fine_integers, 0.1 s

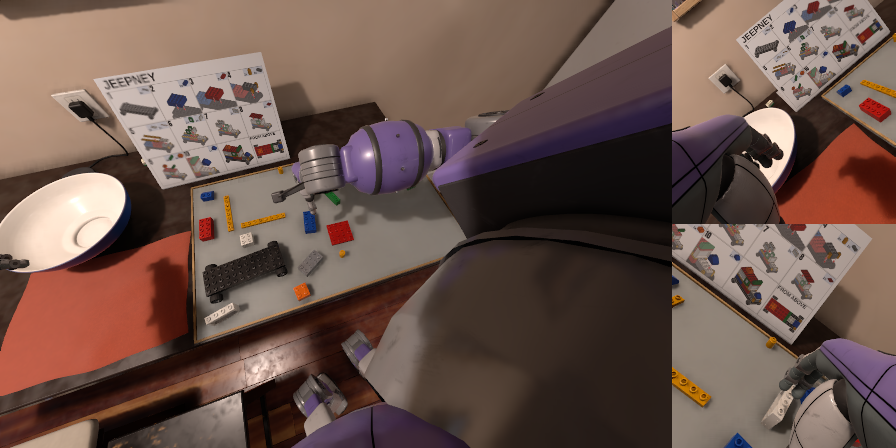R 432 -214 107, 0 0 -100, 94 -34 0, 80, tips 15 -1 125, 24 94 126, 6 94 125, -10 40 66. L 515 309 221, 0 0 -100, -87 50 0, 96, tips 15 12 123, 21 -106 124, 4 -106 125, -13 -107 122. Base. Head -41 61. Camera 122 -43 579, 37 -32 -87, -66 -75 0
43217,-21407,10725,25715,18036,33,7976,1517,-79,12458,2385,9389,12550,606,9406,12530,-1023,4031,6560,51505,30868,22147,15702,-27208,-43,9600,1507,1203,12307,2108,-10570,12422,400,-10624,12529,-1252,-10687,12156,0,0,0,-7163,10646

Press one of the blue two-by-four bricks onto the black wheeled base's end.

41850,-20085,8325,26980,16080,32,8021,1526,-110,12454,2386,9407,12548,606,9387,12529,-1024,4031,6550,51510,30874,22158,15704,-27207,-36,9600,1507,1203,12307,2108,-10570,12422,400,-10624,12529,-1252,-10688,12155,-20,9,0,-7161,10645
